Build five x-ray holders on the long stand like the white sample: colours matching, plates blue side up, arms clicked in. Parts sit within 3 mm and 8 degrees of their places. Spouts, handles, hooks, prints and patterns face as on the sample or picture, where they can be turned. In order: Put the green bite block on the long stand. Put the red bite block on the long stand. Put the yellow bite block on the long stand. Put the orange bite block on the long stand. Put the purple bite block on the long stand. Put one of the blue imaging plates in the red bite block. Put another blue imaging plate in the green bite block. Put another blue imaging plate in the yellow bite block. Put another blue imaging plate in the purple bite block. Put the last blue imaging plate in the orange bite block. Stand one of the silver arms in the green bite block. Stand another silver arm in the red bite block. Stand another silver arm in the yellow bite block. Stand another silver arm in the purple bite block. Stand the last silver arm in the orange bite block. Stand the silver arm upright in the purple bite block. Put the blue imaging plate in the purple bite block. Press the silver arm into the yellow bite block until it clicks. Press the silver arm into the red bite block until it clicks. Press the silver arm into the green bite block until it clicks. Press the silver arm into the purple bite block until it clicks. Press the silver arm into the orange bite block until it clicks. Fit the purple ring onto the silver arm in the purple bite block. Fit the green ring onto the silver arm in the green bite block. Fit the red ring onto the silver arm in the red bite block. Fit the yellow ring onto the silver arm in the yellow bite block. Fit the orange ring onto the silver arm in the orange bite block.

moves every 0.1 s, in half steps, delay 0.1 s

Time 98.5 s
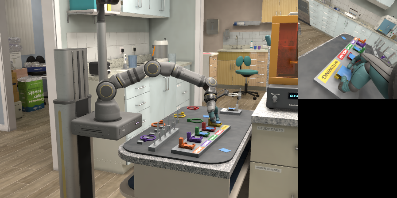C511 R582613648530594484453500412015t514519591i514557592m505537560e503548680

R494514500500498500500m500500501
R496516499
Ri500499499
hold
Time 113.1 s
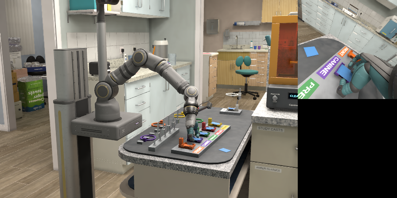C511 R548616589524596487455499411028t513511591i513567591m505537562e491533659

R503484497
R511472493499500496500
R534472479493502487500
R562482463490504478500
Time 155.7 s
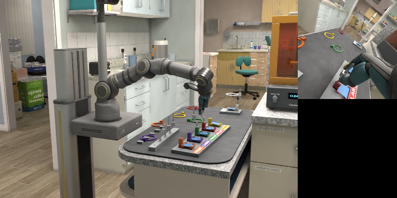C511 R561595634484598510547499588016t512519605i512558606m506538556e496545651

Rm499499505
Rm499499503
R500496500m500500504
R503480497m500500502
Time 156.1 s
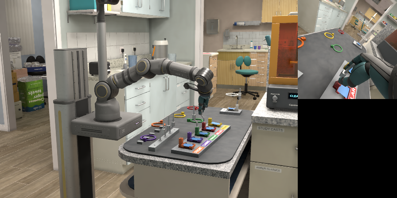C511 R561595635484598510547499588015t512519605i513559605m505536561e496545651

R506458495m500500502
R504432495
R499416496
R481424488502500501500
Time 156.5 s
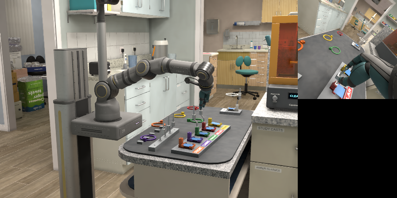C511 R562586634484598510547499588015t512519605i513559605m505536562e496546649

R459448479501498503500
R432488464501496503500
R411524455501494504500e469440519
R402548452501492504500
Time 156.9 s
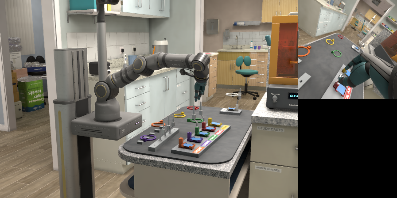C511 R551580628482598510546499589015t512519605i513559605m505536562e491539649

R402560452501492504500
R408564454501492504500
R417564457
R435552467499496504500
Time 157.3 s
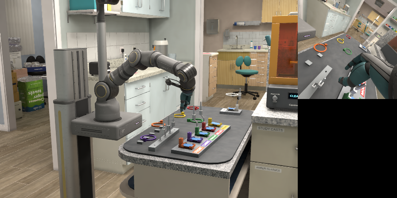C511 R534591620480597510542499591015t512519605i513559605m505536562e487533649

R453538477499496502500
R474520488
R489510494
hold
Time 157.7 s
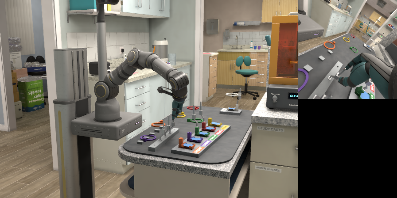C511 R528596617479597510540500592015t512519605i513559605m505536562e486533648

hold
R500498500
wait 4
R500498500
hold
hold
hold
R497520501499500502500
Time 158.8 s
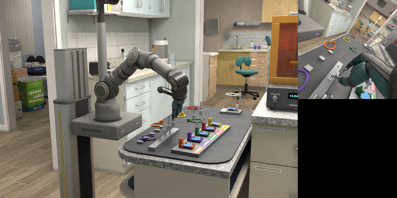C511 R528596617479597509540500592015t512519605i513559605m505536562e485533649

R493538502
R491544503
R492536504
R495522503
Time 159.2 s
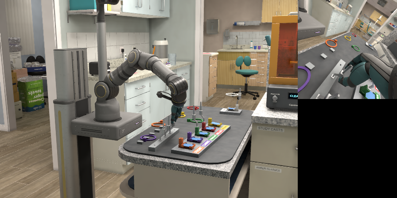C511 R527603618478597509540500592015t512519605i513559605m505536562e486534648

hold
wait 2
Rt500503500i500498500
Rt500505500i500496500
Rt500505500
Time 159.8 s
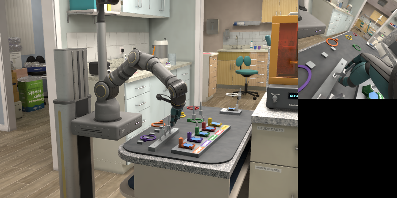C511 R526604618478597509540501592014t512521605i513558605m505536562e486534648

Rt500505500i500496500
Rt500504500i500496500
Rt500504500i500496500
Rt500505500i500496500
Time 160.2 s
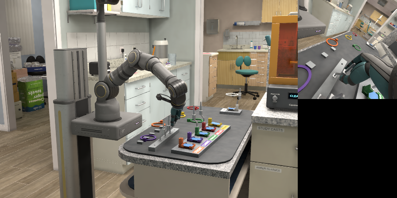C511 R526604618478597509540501592006t513526605i513554605m505536562e486534648

Rt500505500i500496500
Ri500496500
Rt500503499i500497499
Rt501507497i501493497m500500498
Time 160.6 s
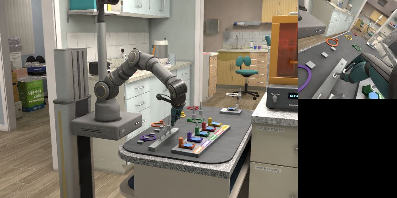C511 R526604618478597509540501592002t513529605i513551605m505536562e486534648

Rt501511496i502490496m500500497
R500496500
R500482500m500500497
R500468500m500500497
R499460497
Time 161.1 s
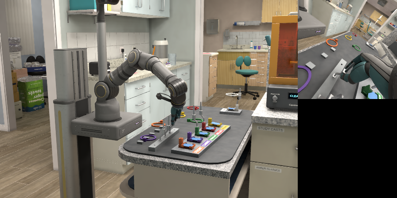C511 R526602618478597509540500592001t513530604i514551605m505537559e486533649

R499462497e498494508
R500474500m500500497e500496506
hold
R500496500
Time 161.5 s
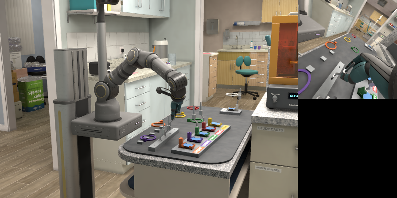C511 R526597618478597509540501592001t513530604i514551605m505537556e485532650

Rm500500498
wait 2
Rt502510497m500501499
R502498501499504502500
R505494504497512501500
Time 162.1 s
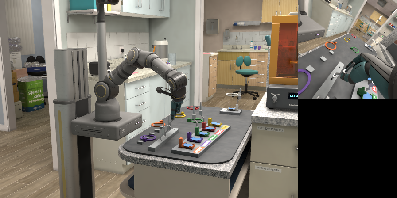C511 R526597618478597509540501592001t513530604i514551605m505537553e485532650

R510490507495522503500
R515486513490532505500
R520486517489540507500
R522484517489542507500
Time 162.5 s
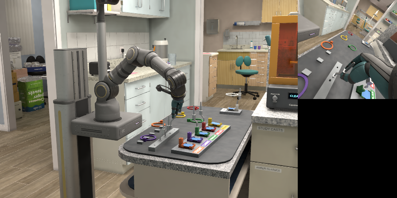C511 R528595619477597509553505585002t513530604i514551605m505538553e483528653

R522482515489544507500
R522482515489544509500
R520482515489544509500
R522484515491544510500
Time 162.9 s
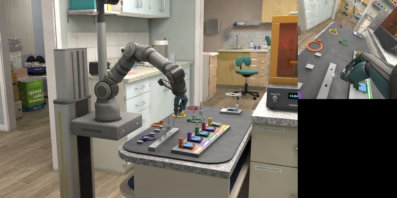C511 R532592622474596509574514566002t513530604i514551605m505538553e481524659

R522482515493544510500
R522482515494544511500
R520482515494544511500e495488530
R520482515495544509500
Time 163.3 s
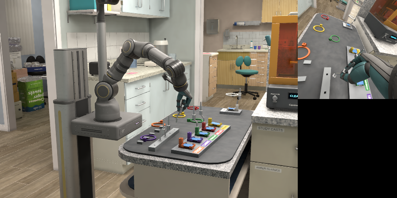C511 R536589626470595512588522543002t513530604i514551605m505538553e479521664

R522482515495544509500
R522482515497544510500
R522484515498544508500
R520484515500544508500
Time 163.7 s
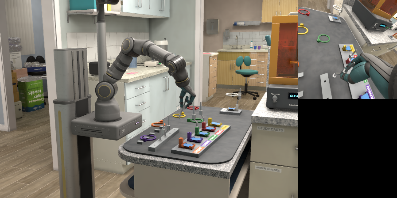C511 R540586629469593518594528516002t513530604i514551605m505538553e477519669

R520482515500546506500
R520482515500546506500
R520482515501546504500
R520482515501546504500
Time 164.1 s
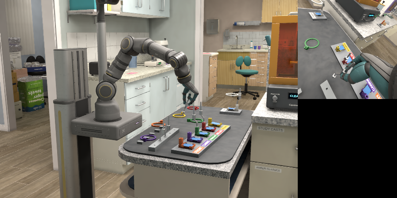C511 R544583632471592527594533489002t513530604i514551605m505538553e476518672

R520482515499546502500
R520482515499546502500
R520482515500546500500e496498526
R520482515500544500500
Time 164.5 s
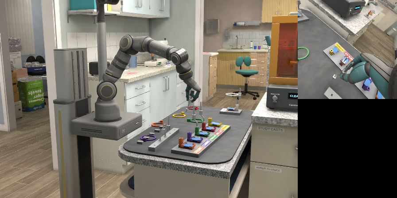C511 R548580635479592534586534462002t513530604i514551605m505538553e474517676

R520482517498544499500
R520484517498546499500
R520486517497546497500
R520490517497546497500
